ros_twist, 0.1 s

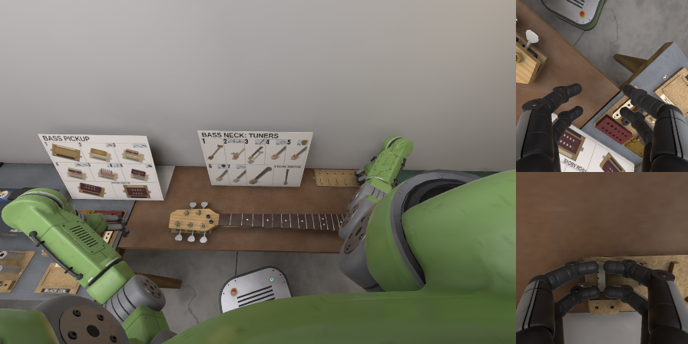R 389 -636 5, 0 0 -100, 30 95 0, 5, tips 18 -11 130, 18 10 130, -18 10 130, -18 -11 130. L 386 410 140, 0 0 -100, -39 92 0, 55, tips 19 36 147, 18 -36 147, -18 -36 147, -18 35 147. Base. Head -16 57. Camera 100 -20 786, 52 -15 -84, -28 -96 0

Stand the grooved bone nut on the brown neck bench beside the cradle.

right_twist: {linear: {x: 0.000, y: -0.001, z: 0.058}, angular: {x: 0.00, y: 0.00, z: 0.00}}
right_gripper: {position: 0.000}
right_thumb: {thumb_x: 0.000, thumb_y: 0.000, thumb_z: 0.000}
right_index: {index_x: 0.000, index_y: 0.000, index_z: 0.000}
right_middle: {middle_x: 0.000, middle_y: 0.000, middle_z: 0.000}
right_ring: {ring_x: 0.000, ring_y: 0.000, ring_z: 0.000}
left_twist: {linear: {x: 0.000, y: 0.000, z: 0.000}, angular: {x: 0.00, y: 0.00, z: 0.00}}
left_gripper: {position: 0.055}
left_thumb: {thumb_x: 0.000, thumb_y: 0.000, thumb_z: 0.000}
left_index: {index_x: 0.000, index_y: 0.000, index_z: 0.000}
left_middle: {middle_x: 0.000, middle_y: 0.000, middle_z: 0.000}
left_ring: {ring_x: 0.000, ring_y: 0.000, ring_z: 0.000}
cmd_vel: {linear: {x: 0.000, y: 0.000}, angular: {z: 0.00}}
head: {pan: 0.00, tilt: 0.00}
